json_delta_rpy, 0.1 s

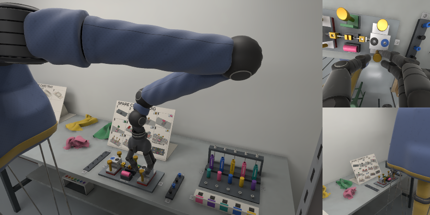R 407 -343 900, 0 0 -100, 7 -100 0, 27, tips 0 -26 176, 15 24 178, -15 24 178. Base. Camera -276 -783 1543, 83 40 -38, 42 -91 -3

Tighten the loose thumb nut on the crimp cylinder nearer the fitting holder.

{"arm": {"position": {"x": 0.4, "y": 0.0, "z": 0.7}, "rotation": {"roll": 0.2, "pitch": 0.0, "yaw": 9.4}}}
